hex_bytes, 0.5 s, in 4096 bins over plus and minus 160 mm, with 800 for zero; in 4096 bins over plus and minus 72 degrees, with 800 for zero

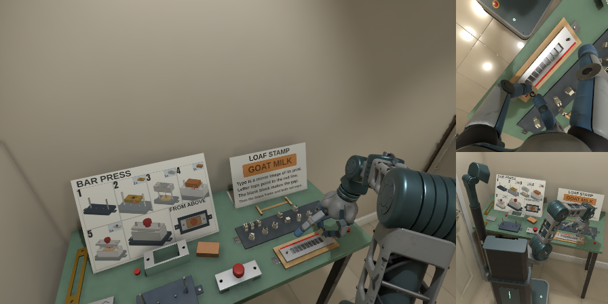R 328 618 492, -17 99 4, -31 -9 94, 11, tips 0 -14 158, 112 0 147, 0 16 158, -116 0 145. Base. Camera 1475, 0 53 85, 100 0 0

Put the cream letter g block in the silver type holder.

7C17D08FF7F68007C6FFF800800800800800800800800800800800800800800800
